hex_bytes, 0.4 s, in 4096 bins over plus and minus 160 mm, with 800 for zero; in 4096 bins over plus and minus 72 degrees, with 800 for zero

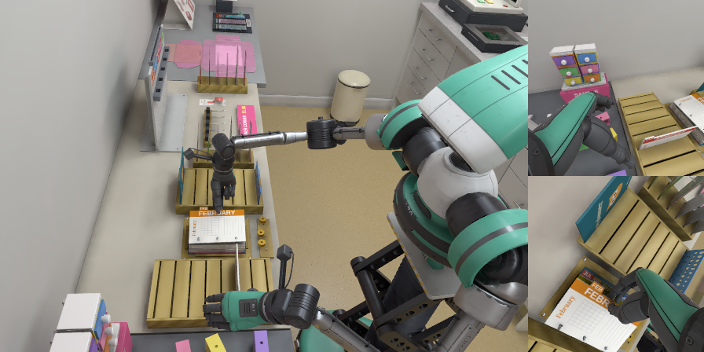R -64 953 927, 5 78 -63, -4 63 78, 7, tips 14 36 124, 23 57 126, 6 58 125, -10 43 56, -22 41 51. L 6 830 526, -10 83 55, 99 1 16, 96, tips 15 12 123, 21 -106 124, 4 -106 125, -13 -107 122, -28 -104 102. Base. Camera 1001, 6 65 75, 100 -9 0

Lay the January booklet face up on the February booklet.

8017BE6DC70C7A2699DD980C7F880080980F7FF8008008008027F48358097F5850800800800800800800000800800800800800800800800800800800800800800800800800800
